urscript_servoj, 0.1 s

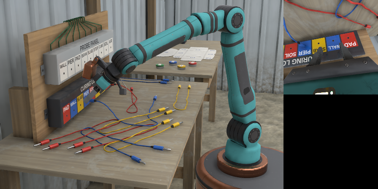R joints -30 10 98 -42 44 66, 804 313 126, 68 -14 -72, 20 98 0, 55. Camera 593 1914 637, -1 -95 -30, -100 1 -1
servoj([-0.5287, 0.1712, 1.7170, -0.7363, 0.7733, 1.1454])
rq_move(128)

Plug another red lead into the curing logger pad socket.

servoj([-0.6079, 0.2566, 1.6024, -0.7405, 0.8128, 1.1621])
